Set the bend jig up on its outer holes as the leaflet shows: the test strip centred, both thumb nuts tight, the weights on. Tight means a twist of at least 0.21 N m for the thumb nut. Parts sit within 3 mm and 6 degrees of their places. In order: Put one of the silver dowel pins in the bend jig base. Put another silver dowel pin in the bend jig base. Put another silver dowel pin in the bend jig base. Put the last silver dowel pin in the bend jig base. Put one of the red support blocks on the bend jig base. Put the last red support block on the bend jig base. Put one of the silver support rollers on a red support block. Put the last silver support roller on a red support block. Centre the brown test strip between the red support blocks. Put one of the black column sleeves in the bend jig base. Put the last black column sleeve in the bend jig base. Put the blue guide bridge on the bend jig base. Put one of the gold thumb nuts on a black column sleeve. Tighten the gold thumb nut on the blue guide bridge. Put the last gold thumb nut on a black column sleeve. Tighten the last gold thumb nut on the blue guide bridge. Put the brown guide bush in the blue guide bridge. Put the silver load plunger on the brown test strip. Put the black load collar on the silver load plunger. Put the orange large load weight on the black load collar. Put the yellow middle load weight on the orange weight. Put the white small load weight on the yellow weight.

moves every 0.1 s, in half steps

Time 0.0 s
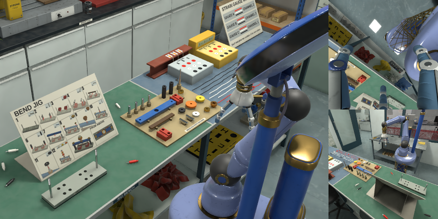C536 R582745584500600501456501410142t500418647i571541647m429541647e602673505

hold
R500494500
R500482500e500482500
R500466500e500464500
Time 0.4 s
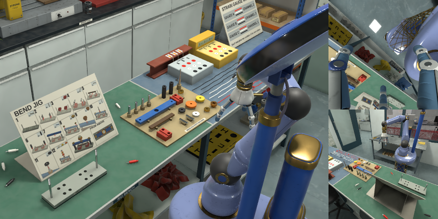C536 R582743584500600501456501410142t500418647i571541647m429541647e602672505

R500454500e500456500
R500450500e500458500
R500452500e500458500
R500454500e500458500
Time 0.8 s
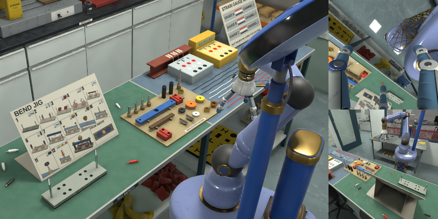C536 R582732584500600501456501410142t500418647i571541647m429541647e602662505

R500456500e500458500
R500460500e500458500
R500468500e500458502
R498480500e500466502
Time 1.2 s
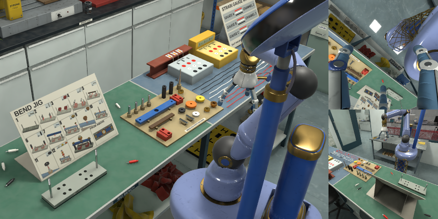C536 R582724584500600501456501410142t500418647i571541647m429541647e602653505

hold
R500500500
hold
hold
hold
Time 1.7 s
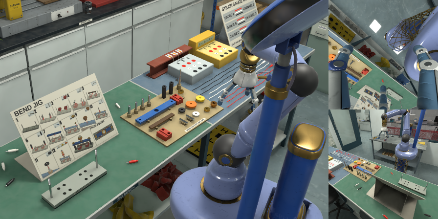C536 R582724584500600501456501410142t500418647i571541647m429541647e602651505

R500498500 B502496496
B508486486
B516474474
B522462463
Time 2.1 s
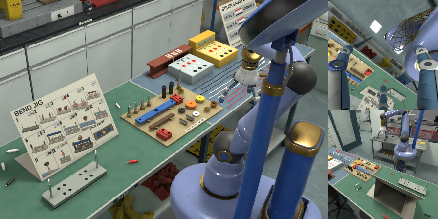C536 R584724587500600501453501412142t500418647i571541647m429541647e602651511

B526454455
B528450451
B528451452
B526456457
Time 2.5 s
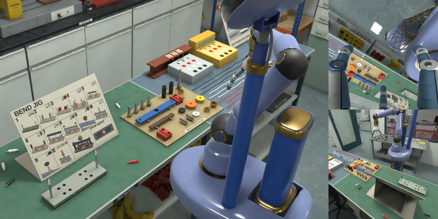C536 R596724612501600501440501420142t500418647i571541647m429541647e601651531

B521465465
B514476476
hold
hold
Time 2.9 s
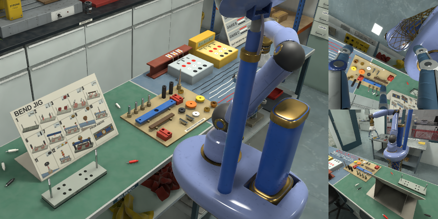C536 R603724623500600500435500424142t500418647i571541647m429541647e602651541

hold
hold
hold
hold
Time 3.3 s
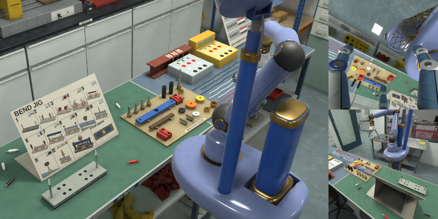C536 R603724622501600500435501424142t500418647i571541647m429541647e602651541

hold
hold
R492476502t500503500i498499500m502499500
R480456504500498500500t500508500i493496500m507496500
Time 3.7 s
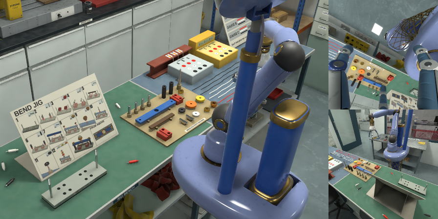C536 R602722622501600501435501424142t500419647i570541647m430541647e602651541

R458476512500496500500t500512500i490494500m510494500
R436508518500494500500t500511500i490495500m509495500
R427524521500494500500t500508500i491495500m509495500
R426528517500492500500t500506500i491495500m509495500
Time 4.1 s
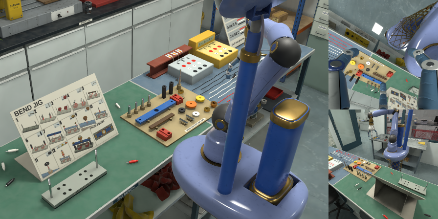C536 R590721625501600501438501422120t500432647i559534647m441534647e599649545

R426528517500490502500t500505500i491494500m509495500
R424528519500490502500t500505500i491495500m509495500
R426528519500490502500t500506500i491495500m509495500
R426528519500490502500t500507500i490495500m509495500
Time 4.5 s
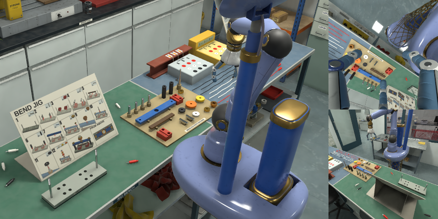C536 R574728629501600500444501417099t500439647i548528647m452528647e593646552

R426528519500490502500t500508500i490494500m510494500
R426528519500490502500t500508500i490494500m510494500
R427528521500488502500t500508500i490494500m510494500
R427528521502488502500t500508500i489494500m511494500
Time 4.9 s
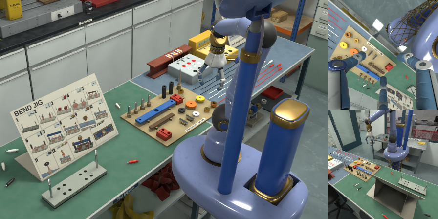C536 R558734633501600499451500413075t500449647i536521647m463521647e580643561

R425528521502488502500t500509500i489494500m511494500
R427526521502488502500t500512500i490494500m511494500
R427526521502486502500t500512500i495497500m505497500
R427528521500486502500t500513499i496498499m504497499
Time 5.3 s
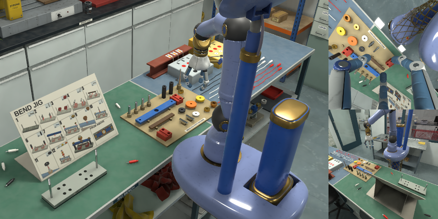C536 R544739637501600500458500409051t500460647i526515647m474515647e560642567

R427528521500488502500t500504499i497498499m503498499
R427528521502488502500t500509497i486492495m514492495
R427526523502486502500t500502500i500499500m501500500
R427526523500486502500t500503501i502501501
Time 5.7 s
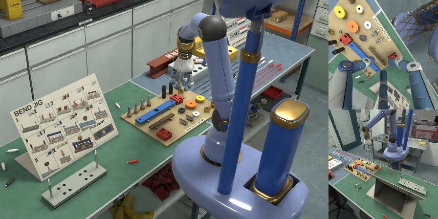C536 R526746642501600500469500405030t500471645i517510645m483510645e542646571

R425528521500488502500t500502501
R425528521502488502500t500508497i490494495m510494495
R425528521502488502500t500502500i501501500m499501500
R425528521500488502500
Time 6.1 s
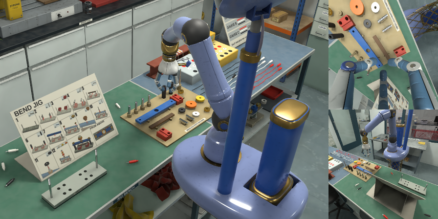C536 R510753646501600500478500402026t500476645i517509644m483510644e529652576

R425528521500488502500m493504503e447536520
R427528521502488502500
R425528521502488502500
R425528521500490502500
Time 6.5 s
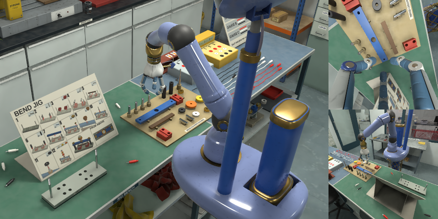C536 R495758649501600500486500401037t500473646i523513646m477514647e518660581

R425528521500492502500
R425528521500492502500
R427528521500492502500e458550522
R429530522502492502500
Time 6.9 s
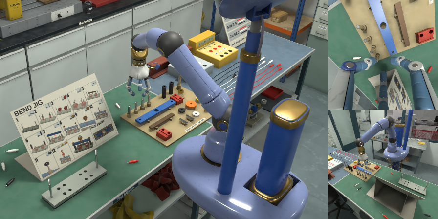C536 R479764654501600499492499400038t500473646i523513646m477514647e509670587

R444534515502494502500
R467536509
R487522505500498502500
R497508503
